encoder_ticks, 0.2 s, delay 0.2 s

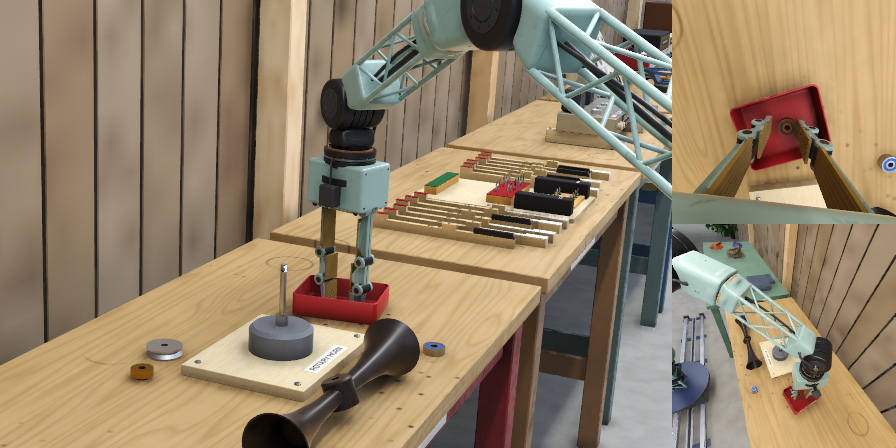R joints 39 64 56 0 60 -113, 831 -654 891, 0 0 -100, -96 27 0, 48. Torso joints 156. Camera 145 1085 1514, 36 -90 -26, -92 -39 5
2493,2778,2686,2046,2726,758,48,156

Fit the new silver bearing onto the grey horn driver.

2493,2765,2682,2046,2743,758,48,156
